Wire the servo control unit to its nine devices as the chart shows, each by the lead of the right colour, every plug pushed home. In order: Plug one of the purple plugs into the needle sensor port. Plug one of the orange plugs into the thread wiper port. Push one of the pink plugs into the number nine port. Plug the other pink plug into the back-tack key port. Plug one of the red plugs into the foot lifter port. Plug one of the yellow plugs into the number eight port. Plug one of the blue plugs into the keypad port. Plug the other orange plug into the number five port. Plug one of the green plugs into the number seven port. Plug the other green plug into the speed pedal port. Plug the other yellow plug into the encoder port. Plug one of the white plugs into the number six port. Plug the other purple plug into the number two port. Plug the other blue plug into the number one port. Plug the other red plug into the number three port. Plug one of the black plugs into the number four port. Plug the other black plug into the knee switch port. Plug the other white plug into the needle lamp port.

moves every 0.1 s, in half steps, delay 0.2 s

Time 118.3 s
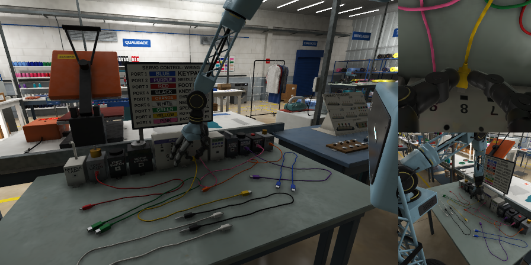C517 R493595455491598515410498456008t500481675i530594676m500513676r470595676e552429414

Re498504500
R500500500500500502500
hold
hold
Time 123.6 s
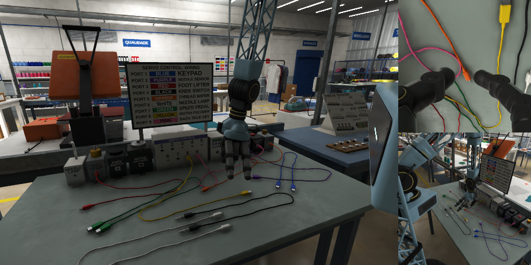C517 R534582418483598499531505405023t500476676i530625657m500522678r470625657e561400399

R615506520500436496500
R620506522500438496500
R619514520500442496500
R607528515500448496500e532530530
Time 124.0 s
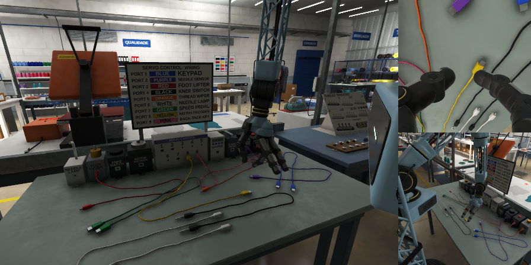C517 R558582421487599491572503431023t500476676i530625657m500522678r470625657e569401402

R586544508500460496500e526542535
R559554503501472496500e515548536
R536556496502484498500e508548533
R517546494e507540527
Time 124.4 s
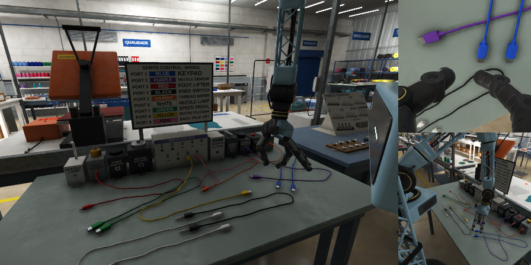C517 R577588424492599487590502457023t500476676i530625657m500522678r470625657e575406407

R510532497e510528519
Re505512507
R500504498500500500500
hold
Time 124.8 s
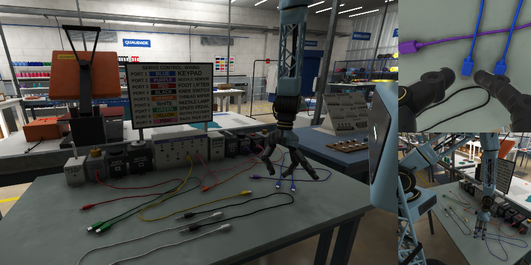C517 R583598423493599487593501463023t500476676i530625657m500522678r470625657e578415413

R500500500
R502504498
R501512492500500498500
R503522488498500498500
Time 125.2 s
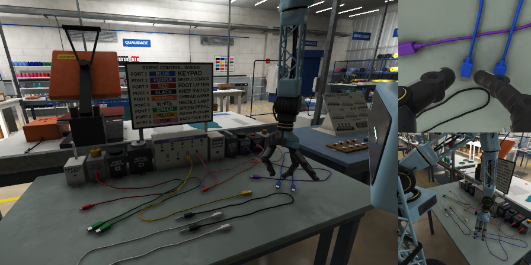C517 R583598423493599486593501464023t500476676i530625657m500522678r470625657e578415413

R501532490498500498500
R501534494
R501528496
R502516500
